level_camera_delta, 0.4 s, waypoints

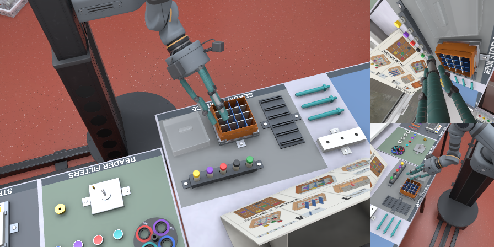R 43 823 555, 47 63 -61, -39 77 50, 30. Camera 924, -5 84 54, 100 6 0

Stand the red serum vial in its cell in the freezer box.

R482501442498448496500
